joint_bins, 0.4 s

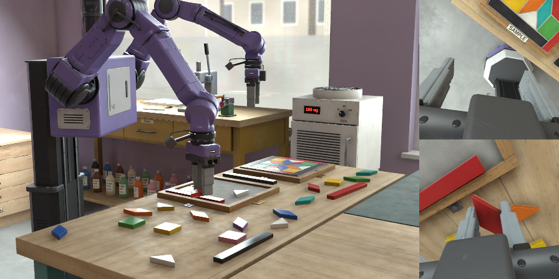R joints 140 8 -11 103 12 -42 -49, 493 -345 62, 0 0 -100, 71 -70 0, 32. L joints 154 4 -5 93 19 -72 15, 530 294 224, 0 0 -100, 0 -100 0, 94. Torso joints 765. Base. Camera 833 -1747 445, -22 96 -17, 98 22 -1

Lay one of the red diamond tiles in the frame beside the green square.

133 83 151 142 161 136 193 74 128 128 128 128 128 128 128 255 128 128 128 128
